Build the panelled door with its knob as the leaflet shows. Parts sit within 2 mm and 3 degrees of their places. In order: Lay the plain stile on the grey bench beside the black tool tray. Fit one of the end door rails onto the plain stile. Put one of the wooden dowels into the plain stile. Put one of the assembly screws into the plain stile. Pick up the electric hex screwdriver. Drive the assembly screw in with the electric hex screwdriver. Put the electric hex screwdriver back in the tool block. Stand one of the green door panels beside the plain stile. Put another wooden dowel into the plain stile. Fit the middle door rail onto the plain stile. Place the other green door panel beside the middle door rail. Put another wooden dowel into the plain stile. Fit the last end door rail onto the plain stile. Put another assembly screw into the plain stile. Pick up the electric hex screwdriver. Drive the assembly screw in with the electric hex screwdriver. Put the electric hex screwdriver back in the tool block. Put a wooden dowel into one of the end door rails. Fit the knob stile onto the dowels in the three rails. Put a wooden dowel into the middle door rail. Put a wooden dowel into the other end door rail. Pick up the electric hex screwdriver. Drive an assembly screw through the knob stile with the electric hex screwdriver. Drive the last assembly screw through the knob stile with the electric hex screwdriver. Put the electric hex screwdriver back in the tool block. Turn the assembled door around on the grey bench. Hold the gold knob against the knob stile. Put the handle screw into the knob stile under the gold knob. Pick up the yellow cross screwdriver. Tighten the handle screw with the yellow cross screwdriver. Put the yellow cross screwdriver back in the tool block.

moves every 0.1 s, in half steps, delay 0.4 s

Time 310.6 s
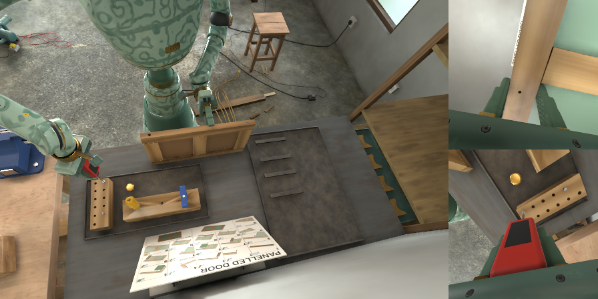C564 R416687317500600500489500401041e361595345 L512681356523502403499600502040e519661478

R499458502
R499442502
R500434500
R502432501
R513426505503500499500
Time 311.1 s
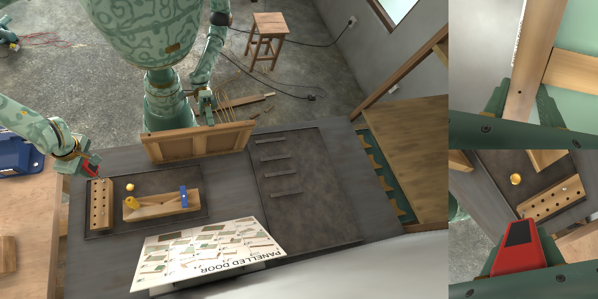C564 R416685317500600500489500401041e361595345 L512681356523502403499600502040e519661478

R524418509506502500500
R536412513507502498500
R545410516507500498500
R548410519508498501500
R551412523508498503500
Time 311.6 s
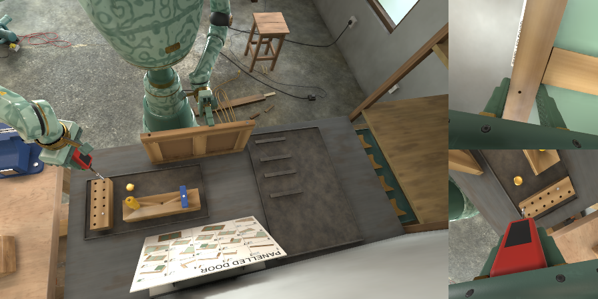C564 R418667318500600501489501401041e357589348 L512681356523502403499600502040e519661478

R554414528506498502500e539490467
R555416530503496503500
R558420534503494503500
R563428537501492504500
R566434541498492506500
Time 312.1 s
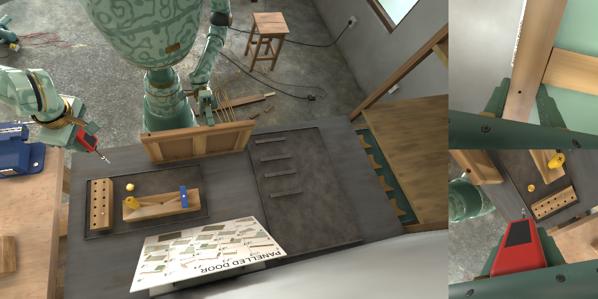C564 R430644323500600508490508401041e361588344 L512681356523502403499600502040e519661478

R570442547496490505500
R575458550495490502500
R578476549492492499500
R565500538490498492500
R546516525492502487500
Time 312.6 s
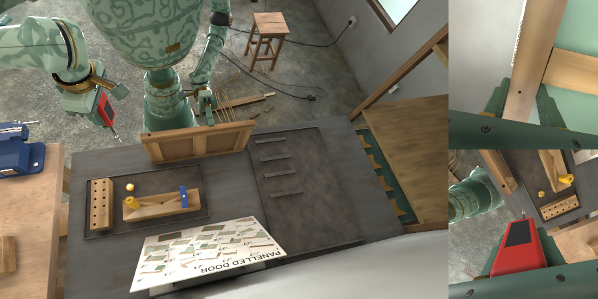C564 R446625332495600507495507400041e376585335 L512681356523502403499600502040e519661478

R523514513
R508504503499502496500
hold
hold
hold
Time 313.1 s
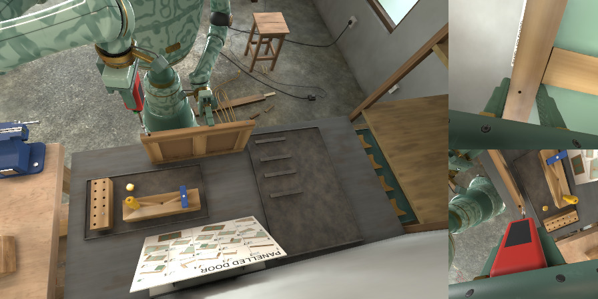C564 R462623342499600500499500400041e394584328 L512681356523502403499600502040e519661478

hold
R497498501
R497500501
hold
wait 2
R499502510
